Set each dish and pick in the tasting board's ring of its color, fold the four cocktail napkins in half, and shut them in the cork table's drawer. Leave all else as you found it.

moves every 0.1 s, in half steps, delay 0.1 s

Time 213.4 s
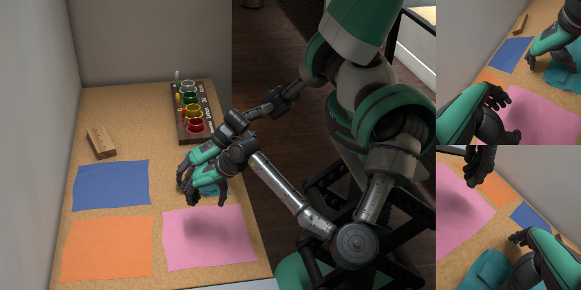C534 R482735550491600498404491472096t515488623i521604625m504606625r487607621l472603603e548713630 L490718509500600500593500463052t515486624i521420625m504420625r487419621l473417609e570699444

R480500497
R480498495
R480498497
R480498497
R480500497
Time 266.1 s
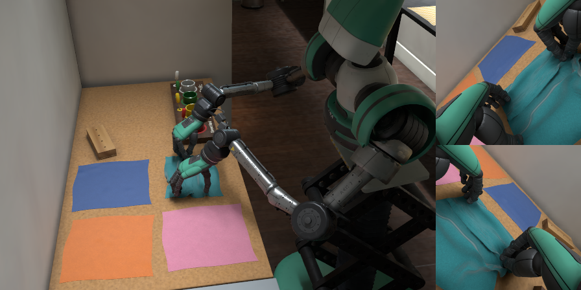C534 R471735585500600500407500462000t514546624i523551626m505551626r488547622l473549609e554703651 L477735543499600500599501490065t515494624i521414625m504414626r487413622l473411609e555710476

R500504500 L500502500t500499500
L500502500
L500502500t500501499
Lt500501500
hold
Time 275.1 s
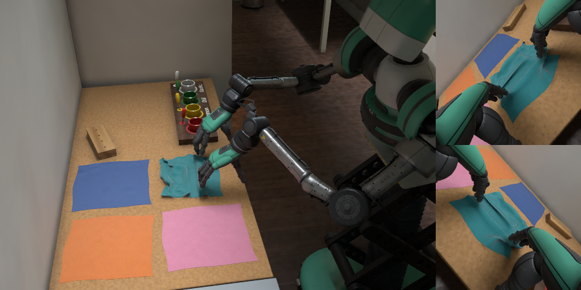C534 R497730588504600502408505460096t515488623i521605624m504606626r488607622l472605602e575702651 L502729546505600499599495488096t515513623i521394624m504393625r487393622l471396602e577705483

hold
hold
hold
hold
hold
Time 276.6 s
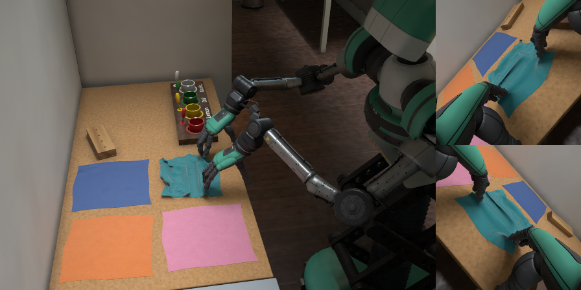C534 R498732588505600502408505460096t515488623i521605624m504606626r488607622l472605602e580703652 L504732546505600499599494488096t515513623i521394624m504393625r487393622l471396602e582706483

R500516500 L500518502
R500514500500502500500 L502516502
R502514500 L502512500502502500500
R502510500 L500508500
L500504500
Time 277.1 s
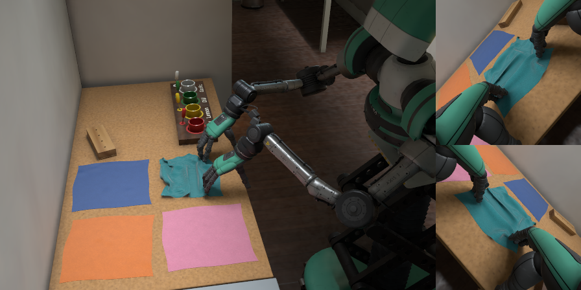C534 R498735588505600502408505461096t515488623i521605624m504606626r488607622l472605602e581703651 L504735546505600499599494488096t515513623i521394624m504393625r487393622l471396602e583707484

hold
R500500502
hold
R500500500
hold
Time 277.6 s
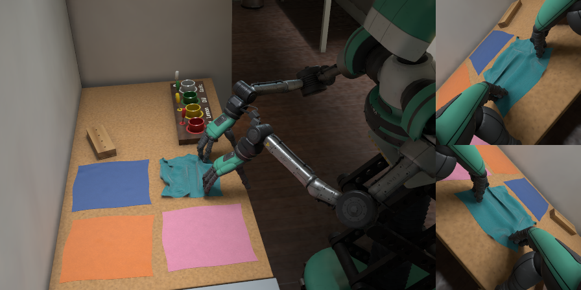C534 R498736588505600502408505461096t515488623i521605624m504606626r488607622l472605602e581704652 L504736547505600499599495488096t515513623i521394624m504393625r487393622l471396602e583707483

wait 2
L500500500
R500502500 L500502500
hold
R500504500 L500504500
R502504500m500501499 L500504500
hold
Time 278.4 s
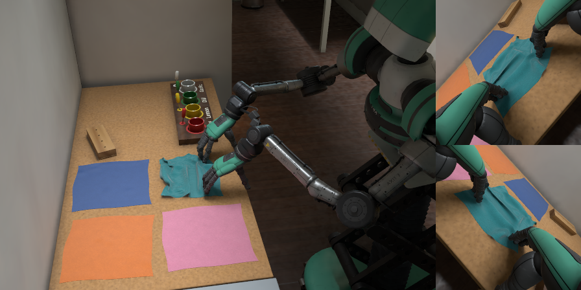C534 R498736588504600502408505461096t515488623i521605624m504605626r488607622l472605602e581704651 L504736546505600499599495488096t515513623i521394624m504393625r487393622l471396602e583707483

L502504500m500500501
Rm500501500
R500504500 Lm500501501
hold
hold
R502502500 L502504500
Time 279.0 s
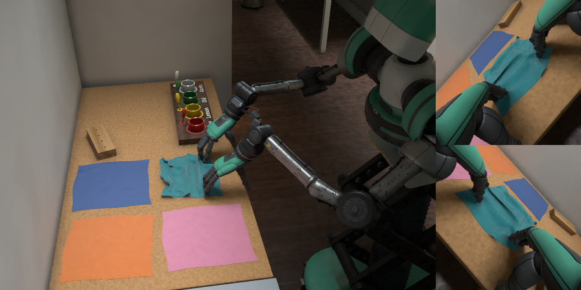C534 R498736588504600502408505461096t515488623i521605624m504606625r488607622l472605602e581704652 L504736547504600499599496488096t515513623i521394624m504393625r487393622l471396602e583708483

R506504501 L504504501
R510504503m500500501 L508504501
R514502504 L512504502
R516502504 L514504502m501504501
R518502504m501495501 L516504500
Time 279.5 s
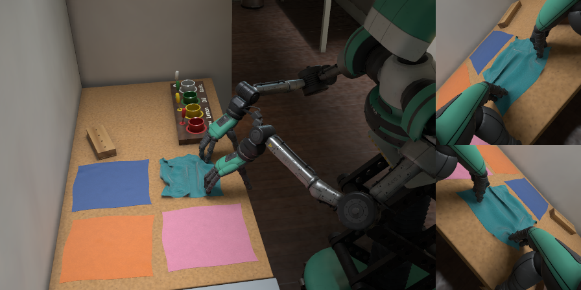C534 R500736589504600502408504461096t515488623i521605624m503611625r488607622l472605602e583704653 L505737547504600499599496488096t515513623i521394624m503390625r487393622l471396602e584708483

R518502504m501494502 L516502500m501506501
R518502504m501493502 L516502500m501507501
R518502504m501492502 L514504502m501507501
R518504502m501491501 L514504502m501507501
R518504502m500491501 L514504502
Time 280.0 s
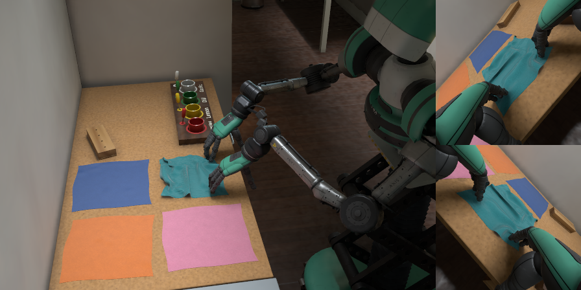C534 R504736590504600502408504461096t515488623i521605624m504609625r488607622l472605602e585703655 L508737547504600500599496488096t515513623i521394624m504392625r487393622l471396602e585709482

R518504504m500492501 L516504502
R518502504m500492501 L516502502
R518502504 L516502502m500507502
R518502504m500493501 L514504502
R518502504 L514504502498500498500
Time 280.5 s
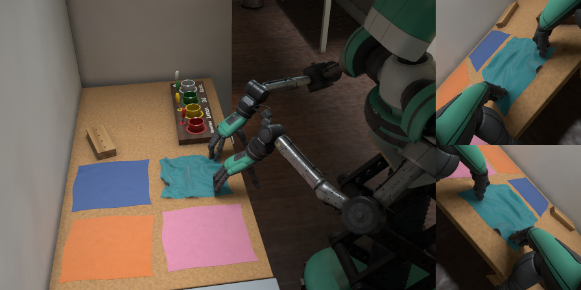C534 R508736591504600502408504461096t515488623i521605624m504606625r488607622l472605602e588703658 L511736548504600500599496488096t515513623i521394624m504394625r487393622l471396602e587710481

R518502504 L516504500
R518504504 L516504500
R518504504 L516504500
R518502504m500496501 L516504502
R518502504 L516504502
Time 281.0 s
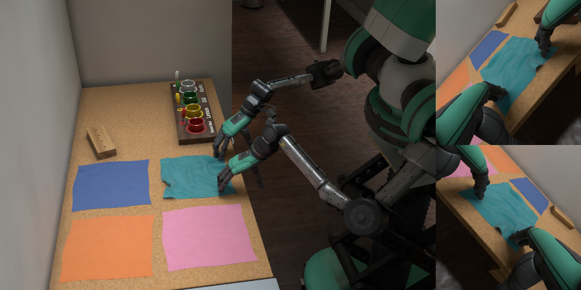C534 R511736592504600502408504461096t515487623i521605624m504605625r488607622l472605602e590702660 L515736548504600499599496488096t515513623i521394624m504394626r487393622l471396602e588711481

R516502504 L514504502
R514502502m501496501 L512504502m501505501
R510504501 L510504501
R508504501
L506504501
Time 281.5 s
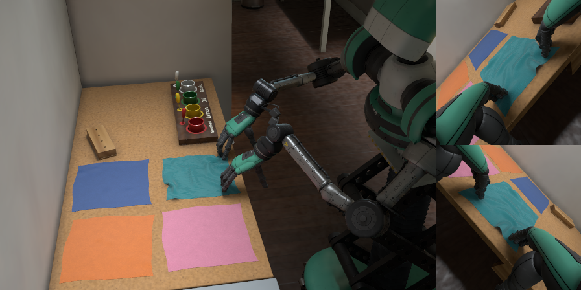C534 R514736592504600502408504461096t515488623i521605624m504606625r488607622l472605602e592701662 L517736548504600499599496488096t515513623i521394624m504394626r487393622l471396602e589712480

Lm501505500
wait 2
Lm500504501
R500498500500500500500 L502502500
R502496500500500498500
R502492500
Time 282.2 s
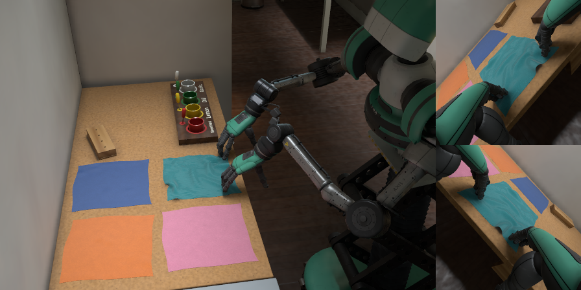C534 R514736592503600502408504461096t515488623i521605624m504604626r488607622l472605602e593700662 L517736548504600499599496488096t515513623i521394624m504394625r487393622l471396602e589712480

R498486500m500499500
R490484499m499503500 Lm500504501
R482488498m499504499
R478496499
R478502499m500502499
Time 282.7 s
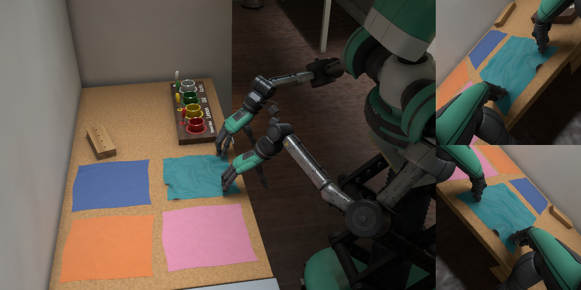C534 R512734592504600502408505461096t515488623i521605624m504605626r488607622l472605602e591700661 L517736548504600499599496488096t515513623i521394624m504394625r487393622l471396602e589712480

R482508498
R490512499 Lm500503501
R496512499
R500508500
R500504500
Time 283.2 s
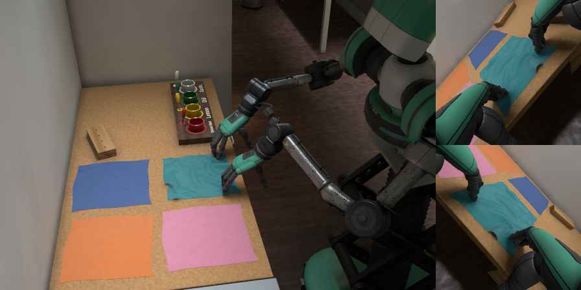C534 R509736592505600502408505461096t515488623i521605624m504606625r488607622l472605602e589702659 L517736548504600499599496488096t515513623i521394624m504394625r487393622l471396602e589712480

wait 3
R500500500
R500502500
R500504500 Lm500502500
hold
R500504500
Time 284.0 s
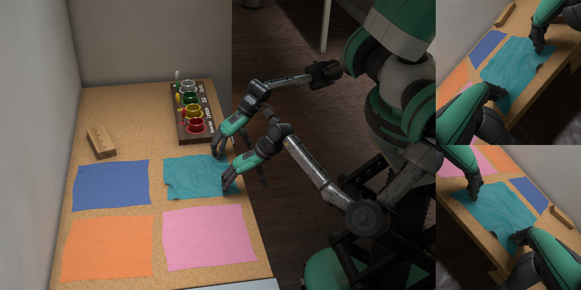C534 R509736592504600502408504461096t515488623i521605624m504606625r488607622l472605602e589702659 L517736548504600499599495488096t515513623i521394624m504394625r487393622l471396602e589712480

L500504500
R502504500 L502504500m500503501
R504504501m500501501
R508504503 L506504501
R512504504 L510504499
R515504506 L514504500
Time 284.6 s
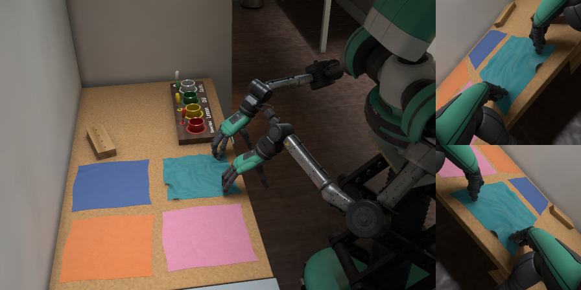C534 R510736592503600502408504461096t515488623i521605624m504610625r488607622l472605602e590701660 L518736548504600499599496488096t515513623i521394624m504392625r487393622l471396602e590712480

R517504506m501496501 L516502502
R517502506m501494501 L518502502
R518502504m501493501 L518504500m500506501
R518504504m500493501 L516504500m501506501
R517504506m500493501 L516502500
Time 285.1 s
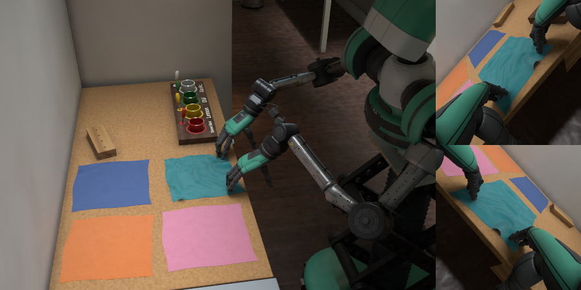C534 R514736593504600502408504461096t515488623i521605624m504609625r488607622l472605602e593700662 L521736549504600499599496487096t515513623i521394624m504392625r487393622l471396602e591713479

R519502507m500493502 L516502500m501507502
R519502507m500492502 L516504502
R519504507 L516504502
R517504506 L518504502
R519504507m500493501 L518504502m500507501
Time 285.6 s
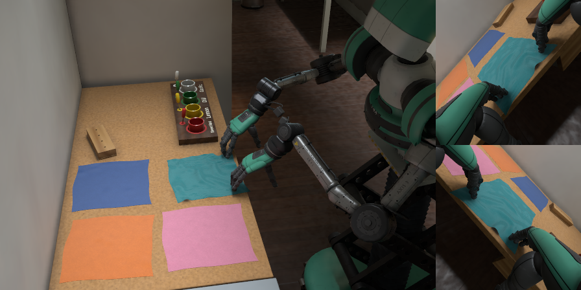C534 R518736594503600502408504461096t515488623i521605624m504607625r488607622l472605602e596698665 L525736549504600499599496488096t515513623i521394624m504392625r487393622l471396602e593714479

R519504507501500496500 L516502502
R519504507 L516502502m500508501
R518504504 L516504500m501507501
R518504504 L516504500
R516504504 L514502500
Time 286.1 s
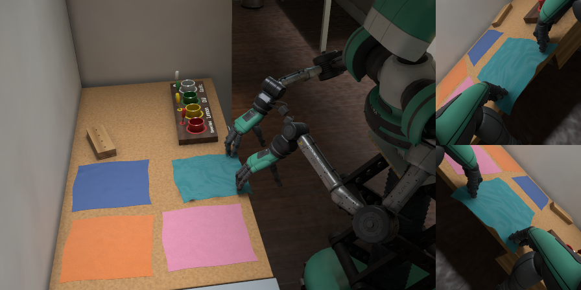C534 R521736596504600502408504461096t515488623i521605624m504606625r488607622l472605602e598696668 L528736550504600499599496488096t515513623i521394624m504394626r487393622l471396602e594715478

R512504504 L510502501
R508504503 L506504501
R506504503m500494500 L504504501m500504500
hold
Lm500504500
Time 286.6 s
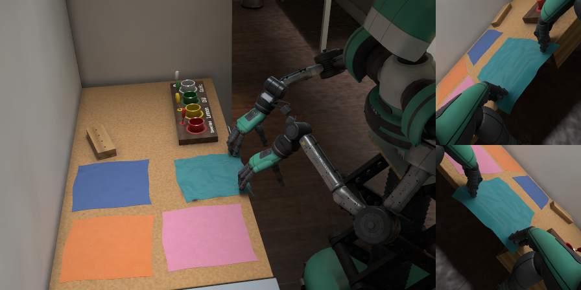C534 R523736596504600502408504461096t515488623i521605624m504605625r488607622l472605602e600695669 L530736550504600499599496488096t515513623i521394624m504395625r487393622l471396602e595715478

hold
Lm501503501
Rm500497501
Re510526485
R502502500m501498501e521554469 Lm501503501
Re526570455
Re528570447
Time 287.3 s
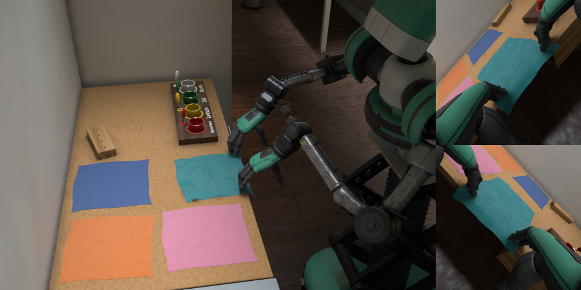C534 R523736596504600501408504461096t515488623i521605624m504605625r488607622l472605602e602699666 L530736550504600499599496488096t515513623i521394624m504394625r487393622l471396602e595715478

Rm501498501e526568441 Lm501502501
Rm500499501e525566433
Re524562429
R500502500e521558424
Rm501499501e519552420
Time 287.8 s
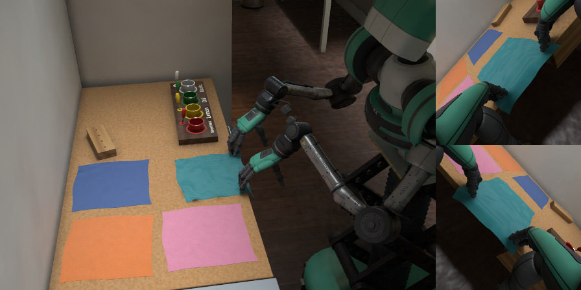C534 R523736596504600501408504461096t515488623i521605624m504605626r488607622l472605602e608716651 L530736550504600499599496488096t515513623i521394624m504394625r487393622l471396602e595715478

Rm501500500e516546415
R500502500502500500500t500504501i500495501m500497500r500496500l500497502e516536426 L500502500500500500500t500495501i500504501m500505500r500505500l501503502
R502498500499500504500t500510501i500490501m500491499r500490500l500493504e516520456 L502500500499500504500t500490502i500510501m500510500r500510500l501507504
R502494500499500510500t500512501i500488500m500489499r500488500l501491505 L502494500499500510500t500488501i500512501m500512500r500511500l501508504
R500488500497502520500t500514500m500489499r500489500l501491504 L500488500500498518500t500486500i500512500m500512500r500511500l500508504
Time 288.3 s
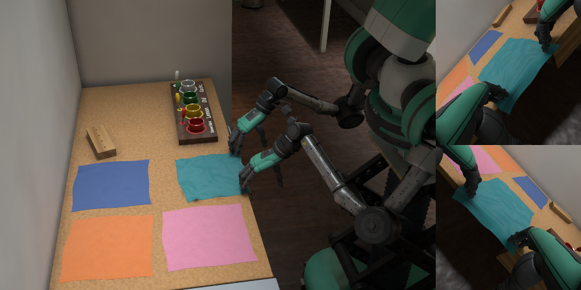C534 R523736596501600501408501461084t515496624i521595626m504597625r488598622l472598605e614726634 L530736550501600499599499488085t515504625i521404626m504403625r487402622l472401605e595715477

R500488498494502527500t500512500i500492499m500488500r500489500l501490504 L500486500498498526500t500489500i500511500m500512500r500511500l500509504
R503492496494502529500t500503500i500499500m500498500l500494502 L500494500498498530500t500499500i500501500m500501500r500507500
R503498496494502531500t500509500i500493500m500496500r500492500l500492501 L502500500496498532500t500492500i500505500m500504500r500509500l500509502
R502502498496500532500t500503500i500496500m500497500r500498500l500497500 L502504502496500532500t500496500i500503500m500503500r500502500l500501500
R504502501495500534500t500507500m500497500r500498500 L502504500496500532500t500494500i500503500m500503500r500502500l500502500
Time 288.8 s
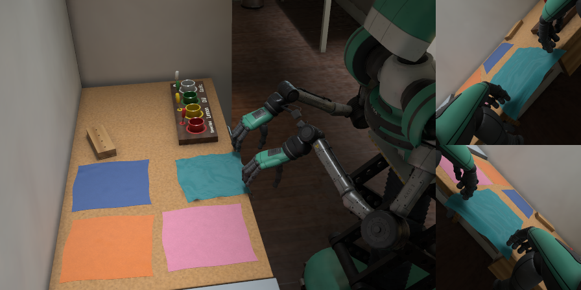C534 R523735596479598497409479463065t515508624i521587625m504589625r488585622l473586610e625726634 L529734550479598497597521489066t515493625i521413626m504411625r487414622l472413610e599716474

R504504501496500532500t500499500 L502504500496500532500t500501500
R504504499496500532500t500499500m500498500 L504504501495500534500t500497500i500501500m500501500
R502506498496500532500 L502506502495500534500t500490500i500506500m500503500
R502508498495500534500 L502508502496500532500t500499500i500499500m500501500e516502488
R502508498495500534500 L502508500496500532500t500503500i500499500m500501500e512500489
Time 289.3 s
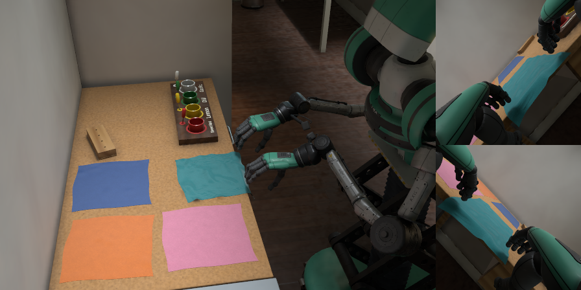C534 R522735595453588493419454464060t515509624i521585625m504585625r488585622l473587609e641722633 L529735550452588493588547488054t515486625i521418626m504415626r487414622l472413609e605718471

R502508498495500534500 L502508500496500532500
R502508498496502532500 L502510500496500532500
R502508498496502532500 L500510500496500532500
R502508498494500531500 L498510500495500534500
R500510498496500532500 L498508500495500534500
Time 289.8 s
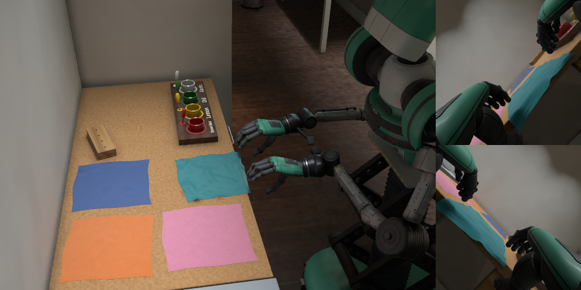C534 R522737595430571491435432467060t515509624i521585625m504585625r488585622l473587609e651718632 L528737550430571490572568485060t515491625i521415626m504415626r487414622l472413609e608719469

R500508498496500532500 L500508502496500532500
R500508498495500534500 L500508502496500532500
R500508498495500534500 L498508500496500532500e493502507
R496510497496500532500 L494508499496500532500
R488512496496500532500 L488510498496500532500
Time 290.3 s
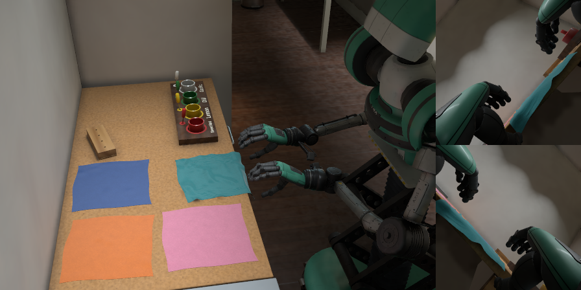C534 R521738594412546488459414470060t515509624i521585625m504585625r488585622l473587609e651718633 L527738550412546487548586482061t515491625i521415626m504415626r487415622l472413609e608720471

R480510495496500530500 L482512500496500530500
R478508495497500524500 L478510497496500526500
R478504495498500518500 L478504497497500520500
R484504496498500512500 L484502498498500512500
R490500499499500508500 L490500499499500506500
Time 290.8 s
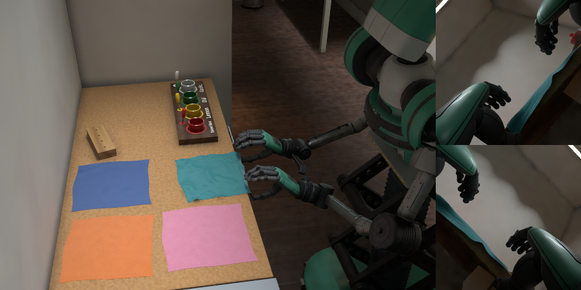C534 R517739593405528487476407472060t515509624i521585625m504585625r488585622l473587609e644722631 L523740550405528487530593479061t515491625i521415626m504415626r487415622l472413609e606720475

hold
R500500500
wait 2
L500502500
L498506500
L498512500
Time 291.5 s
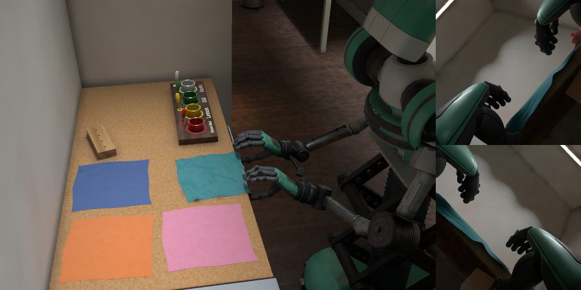C534 R516740593404526487478406473060t515509624i521585625m504585625r488585622l473587609e642723631 L522740550405526486529593479061t515491625i521415626m504415626r487415622l472413609e605720476

L498518500
L496522499
L492520499
L492518499
L494514499
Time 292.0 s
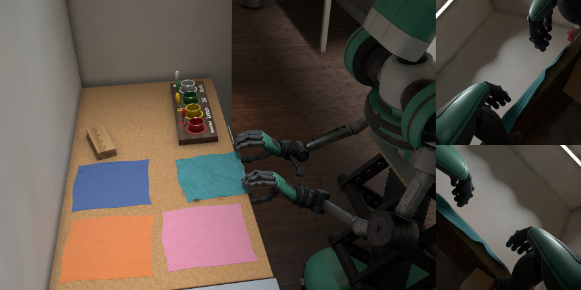C534 R516740593404526487478406473060t515509624i521585625m504585625r488585622l473587609e642723631 L521744550405526486529594479061t515491625i521415626m504415626r487415622l472413609e605721478

L496510499
hold
L498502500
hold
hold
hold
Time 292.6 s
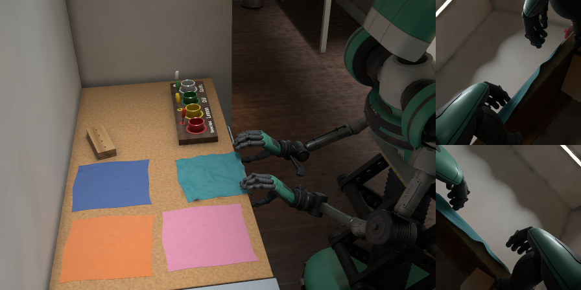C534 R516740593404526487478406473060t515509624i521585625m504585625r488585622l473587609e642723631 L520746549405527486529593479061t515491625i521415626m504415626r487415622l472413609e604721479

hold
hold
L500500500500500502500
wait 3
L500500500
hold
hold
L500500500
L496500499
L492500499
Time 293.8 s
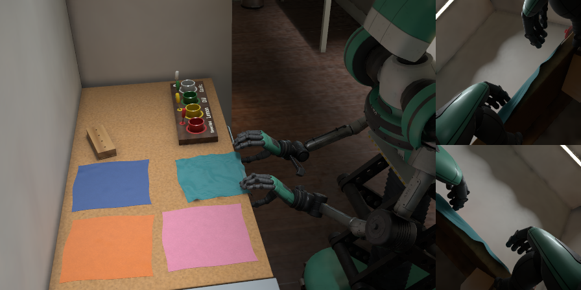C534 R516740593404526487478406473060t515509624i521585625m504585625r488585622l473587609e642723631 L520747549404526486528594479061t515491625i521415626m504415626r487415622l472413609e604721479

L490500499
L490500499
L492500499
L492500499
L494500499
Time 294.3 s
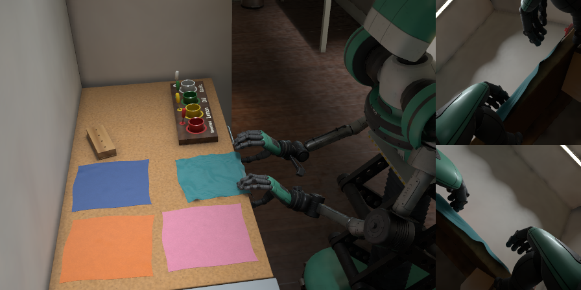C534 R516740593404526487478406473060t515509624i521585625m504585625r488585622l473587609e642723631 L517747549404526486528594479061t515491625i521415626m504415626r487415622l472413609e603721480

hold
L498500498
hold
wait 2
Rt500503500i500497500m500497500r500497500l500496500 L500496500t500498500i500502500m500503500r500503500l500503500
R498500500t500508500i500491500m500492500r500492500l500490500 L500494500t500492500i500508500m500509500r500508500l500508500
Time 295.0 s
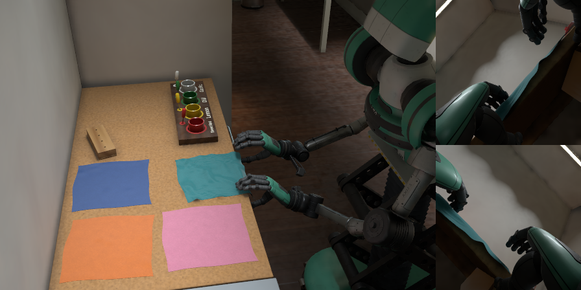C534 R516740593404526487478406473060t515509624i521585625m504585625r488585622l473587609e642723631 L516747549404526486528594479061t515491625i521415626m504415626r487415622l472413609e603721480

Rt500502500i500499500m499500500r500495500l500494500 L500492500t500489500i500511500m500511500r500511500l500510500
R496502499t500508500i500496500m500498500r500495500l500496500 L500490500t500495500i500502500m500501500r500505500l500504500
R496502499t500503500i500497500m500497500r500497500l500497500 L502490500t500501500i500502500m500502500
Rt500504500i500495500r500495500l500496500 L502490500t500497500i500505500m500502500r500502500l500502500
R498500498t500503500i500495500m500495500 L502490502t500494499i500505499m500504499r500506500l500506500
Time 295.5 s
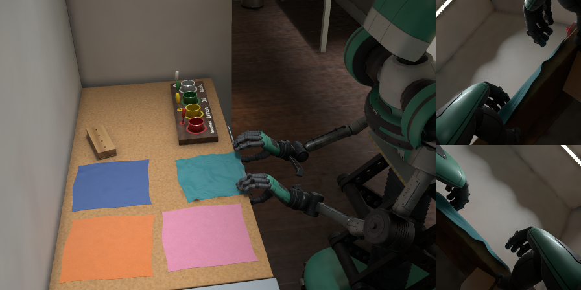C534 R515740593404526487478406473047t515517624i521579625m504580625r488577622l473579609e642723631 L516745549404526486528594479046t515483625i521421626m504422626r487423622l472421609e603720479

R496500497t500501500i500499500m499500500 L500490502t500498500i500502500m500502500r500503500l500501500
R496500499t500508499i500496500m500498500 L500490500t500497500i500503500m500502500r500504500l500503500
Rt500501500i500498500m500498500 L502492500t501492498i500506499m500503499r500499500l500499500
R498502500t500505500i500497500 L502494500t500499500i500501500m500501500
Rt500511498i500493499m500496499 L502496500t500501500
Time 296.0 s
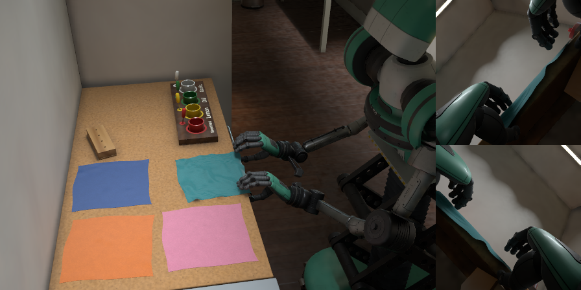C534 R514740593404526487478406473037t515522624i521573625m504575625r488574622l472576609e641723631 L517743549404526486528594479036t515479624i521428625m504427625r487428622l472426609e603720478

Rt500498500i500501500m500499500
Ri500502500 Lt500501500
hold
hold
Rt500499500 Lt499499500
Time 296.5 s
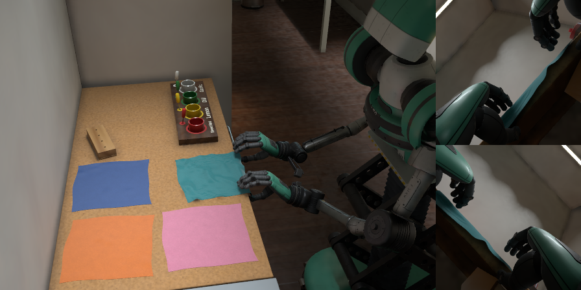C534 R514740593404526487478406473037t515521624i521573625m504573625r488574622l472576609e641724630 L517742549404526486528594479039t515481624i521427626m504427625r487427622l472425609e603720478

L502498500
R500498500 L504498501
R500496500 L508500501t499498500
R500494500 L512500502
R500494500 L514498502
R500492500 L514494502
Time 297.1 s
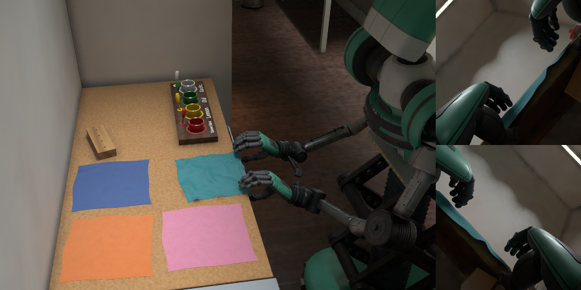C534 R514740593404526487478406473038t515520624i521573625m504573625r488574622l472576609e641723630 L518742549404526486528594479038t515480625i521427626m504427625r487427622l472425609e604720478

R500492500 L510490501t500498500
R500492500 L504484501
R500494500 L500484500t501500500
R500494500 L500482500
R500494500 L500484500
